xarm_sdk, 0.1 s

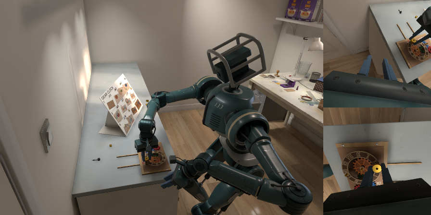R 476 41 53, 0 -2 -100, 98 20 0, 23. L 428 269 115, 58 -34 -74, -51 -86 0, 32. Base. Camera 595 893 836, -19 -85 -49, -98 21 2
right.set_servo_cartesian([476.1, 41.2, 53.0, -180.0, 1.3, 101.7])
right.set_gripper_position(176)
left.set_servo_cartesian([427.7, 269.4, 114.6, -180.0, -42.3, -30.5])
left.set_gripper_position(248)
base.move(0.0, 0.0, 0.0)

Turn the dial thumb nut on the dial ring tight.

right.set_servo_cartesian([476.8, 43.3, 53.0, -180.6, 0.5, 75.7])
right.set_gripper_position(153)
left.set_servo_cartesian([427.8, 269.5, 114.5, -180.0, -42.3, -30.5])
base.move(0.1, -0.2, 0.0)
